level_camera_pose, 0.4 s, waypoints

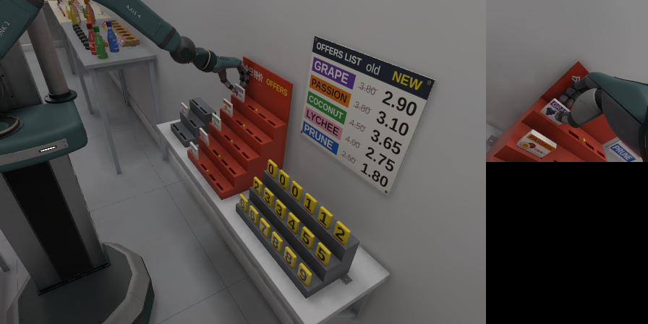R -6 431 1016, 37 92 16, 81 -40 43, 21, tips 15 29 124, 24 64 125, 7 64 125. Base. Camera 688, 1 60 80, 100 -2 0
R498608504537592516581460543021t500500500i500500500m500500500 B500500500

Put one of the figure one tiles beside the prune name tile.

R486608503537591518580459544021t500499500i499500500m500501500
